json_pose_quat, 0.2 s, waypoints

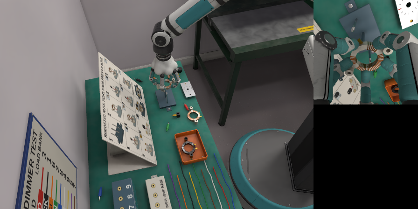R 694 6 116, 0 0 -100, -55 84 0, 48, tips 0 -31 145, 31 -11 145, 21 26 146, -19 26 145, -28 -10 146. Camera 555 717 884, 16 -60 -78, -98 -17 -7
{"arm": {"position": [0.694, 0.006, 0.116], "rotation": [0.000, -0.287, 0.958, 0.002], "gripper": 0.048, "thumb": [0.000, -0.031, 0.145], "index": [0.031, -0.011, 0.145], "middle": [0.021, 0.026, 0.146], "ring": [-0.019, 0.026, 0.145], "little": [-0.028, -0.010, 0.146]}}

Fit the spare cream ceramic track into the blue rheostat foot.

{"arm": {"position": [0.698, -0.001, 0.116], "rotation": [0.000, -0.141, 0.990, 0.002], "gripper": 0.034, "thumb": [0.000, -0.024, 0.142], "index": [0.019, -0.006, 0.140], "middle": [0.009, 0.013, 0.139], "ring": [-0.010, 0.016, 0.140], "little": [-0.014, -0.004, 0.139]}}
